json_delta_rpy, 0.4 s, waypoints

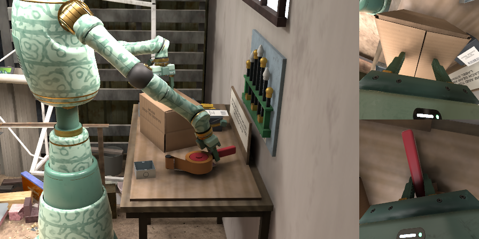R 514 -448 853, 41 3 -91, 8 -100 0, 22. L 434 -70 1024, 2 -21 -98, 100 7 0, 70. Base. Camera -274 -1901 1693, 37 85 -38, 92 -39 2

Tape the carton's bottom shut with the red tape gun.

{"right": {"position": {"x": -5.6, "y": 2.3, "z": 107.0}, "rotation": {"roll": 0.9, "pitch": -10.2, "yaw": 1.1}, "grip": 0.00}, "left": {"position": {"x": -0.4, "y": -0.3, "z": -3.1}, "rotation": {"roll": -0.2, "pitch": 0.0, "yaw": 0.0}, "grip": 0.63}, "base": {"forward": -0.1, "left": -0.1, "turn_left": 0.0}}
